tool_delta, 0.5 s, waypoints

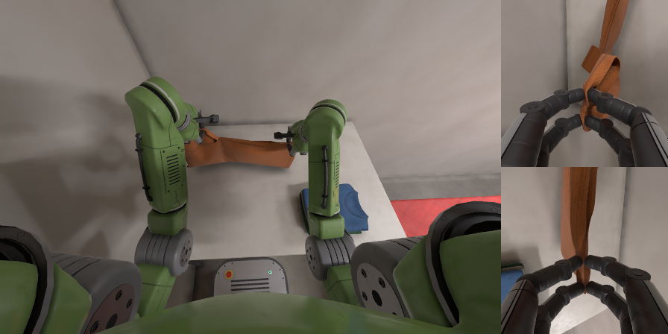R 154 504 416, -3 87 49, -5 -49 87, 1, tips 18 -9 144, 18 8 144, -18 9 145, -18 -8 144. L -171 424 405, -2 82 57, 4 57 -82, 0, tips 19 8 144, 18 -7 144, -18 -9 145, -18 7 144. Base. Head -3 58. Camera 781, 0 85 53, 100 0 0

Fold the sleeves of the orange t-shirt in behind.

R500528446475500500499t500518490i500474485m500473484r500527484 L500467448525500500501t500481490i500527484m500529482r500472484 B500500500
